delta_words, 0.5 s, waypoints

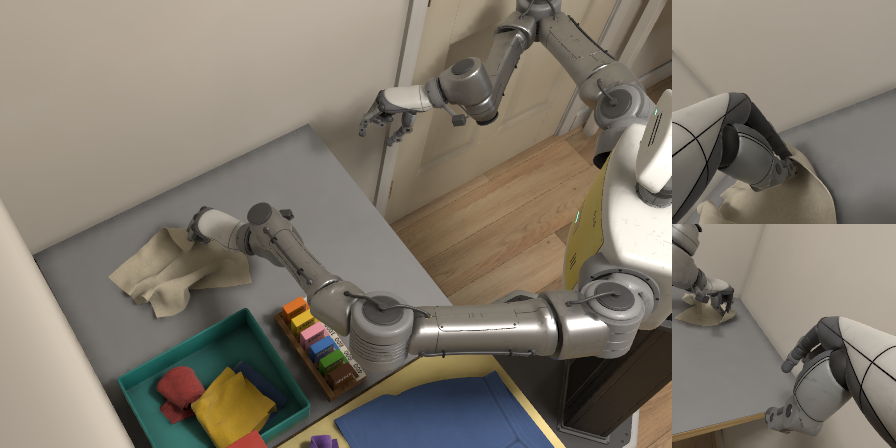R 169 1369 1068, -36 91 -18, -93 -35 12, 30, tips 13 19 134, 16 83 135, 7 47 80, -11 43 72. L -206 1469 866, -47 87 18, 80 50 -33, 0, tips 18 -45 133, 18 -58 135, 7 -49 67, -11 -46 60. Base. Camera 1504, 5 85 52, 100 -6 0

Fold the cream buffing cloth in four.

R left 8 up 11 near 22 tipnear 10 cw 5 tipleft 2t500499500i500500500m500500500r500500500 L right 17 up 63 away 17 tipnear 8 ccw 9 tipright 5t501487495i502514494m500500500r500501500 B500500500
